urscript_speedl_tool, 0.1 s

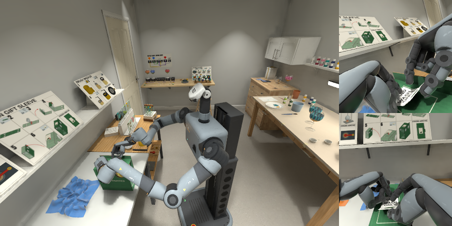R -393 675 671, -33 75 -57, -92 -11 38, 8, tips 17 29 124, 25 62 125, 6 44 74, -13 40 66. L -453 702 653, -14 82 56, 75 46 -48, 0, tips 24 -43 81, 23 -47 124, 6 -44 75, -13 -40 67. Base. Camera 924, -3 48 88, 100 6 0

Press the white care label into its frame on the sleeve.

speedl(in_tool([-0.003, -0.057, -0.020, 0.00, 0.00, 0.00]), a=5) # right
rq_move(238) # right
set_thumb([0.000, 0.000, 0.000]) # right
set_index([0.000, 0.000, 0.000]) # right
set_middle([0.000, 0.000, 0.000]) # right
set_ring([0.000, 0.000, 0.000]) # right
speedl(in_tool([0.000, 0.000, 0.000, 0.00, 0.00, 0.00]), a=5) # left
rq_move(255) # left
set_thumb([0.000, 0.000, 0.000]) # left
set_index([0.000, -0.014, -0.004]) # left
set_middle([0.000, 0.000, 0.000]) # left
set_ring([0.000, 0.000, 0.000]) # left
set_base([0.000, 0.000, 0.00])
